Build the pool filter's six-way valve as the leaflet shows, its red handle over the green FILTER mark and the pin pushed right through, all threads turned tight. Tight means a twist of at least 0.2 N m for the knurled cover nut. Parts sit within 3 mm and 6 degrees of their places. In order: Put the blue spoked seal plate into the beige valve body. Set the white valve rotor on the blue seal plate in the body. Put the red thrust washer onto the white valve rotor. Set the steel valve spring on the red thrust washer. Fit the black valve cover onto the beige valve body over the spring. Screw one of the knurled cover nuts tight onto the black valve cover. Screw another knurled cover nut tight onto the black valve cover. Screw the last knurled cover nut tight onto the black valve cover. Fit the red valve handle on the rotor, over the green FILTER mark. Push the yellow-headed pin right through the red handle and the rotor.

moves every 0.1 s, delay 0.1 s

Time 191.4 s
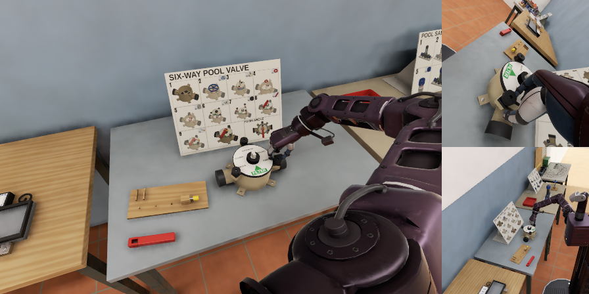C549 R546636359500600500401500487017t513518604i512559605m506536562r492533556l482533550e585558310

Ri500502501
hold
hold
hold
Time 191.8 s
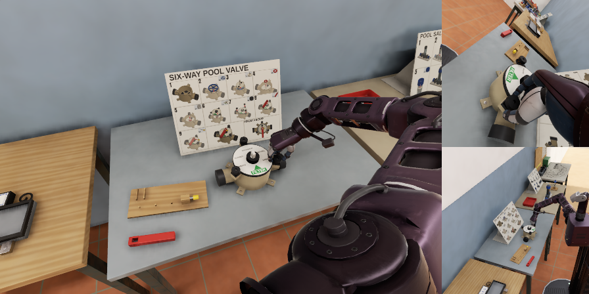C548 R546636358500600500401500487018t513518604i512560606m506536562r492533556l482533550e586557310

hold
R498499499
hold
hold
